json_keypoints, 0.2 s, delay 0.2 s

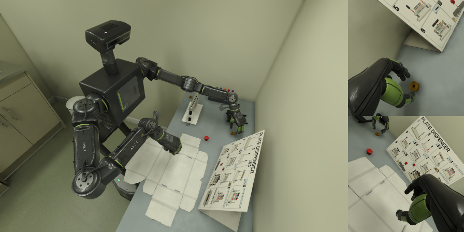R 414 -105 172, 0 0 -100, 94 33 0, 28, tips 15 17 124, 15 76 125, 6 43 74, -10 40 66, -21 39 59. L 683 294 47, 0 0 -100, -83 56 0, 36, tips 15 -21 125, 24 -72 125, 7 -72 125, -10 -40 66, -21 -39 59. Base. Camera 616 -515 897, -30 63 -72, 90 44 1
{"right": {"points": [414.1, -105.0, 292.1, 391.4, -112.9, 172.2, 436.2, -97.0, 172.1], "thumb": [15.2, 17.1, 124.4], "index": [14.8, 76.2, 125.3], "middle": [6.2, 43.3, 73.9], "ring": [-9.7, 39.9, 65.8], "little": [-21.2, 38.6, 59.4]}, "left": {"points": [682.7, 293.8, 167.4, 659.3, 309.9, 47.4, 706.3, 278.5, 47.3], "thumb": [15.0, -20.8, 124.7], "index": [23.8, -72.3, 125.3], "middle": [6.6, -72.1, 125.0], "ring": [-9.5, -40.1, 66.4], "little": [-21.3, -39.3, 59.4]}, "base": [0.0, 0.0, 0.000]}

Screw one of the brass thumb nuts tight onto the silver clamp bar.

{"right": {"points": [413.9, -104.7, 292.2, 391.3, -112.7, 172.3, 436.0, -96.8, 172.2], "thumb": [15.0, 16.3, 124.4], "index": [14.5, 76.7, 125.3], "middle": [6.2, 43.3, 74.1], "ring": [-9.7, 39.8, 65.8], "little": [-20.8, 38.7, 58.8]}, "left": {"points": [682.0, 292.6, 161.3, 658.9, 308.5, 41.3, 705.5, 277.3, 41.3], "thumb": [15.1, -21.4, 124.7], "index": [24.1, -72.0, 124.8], "middle": [6.5, -72.3, 125.4], "ring": [-9.5, -40.1, 66.6], "little": [-21.2, -39.3, 59.4]}, "base": [0.1, 0.0, 0.000]}
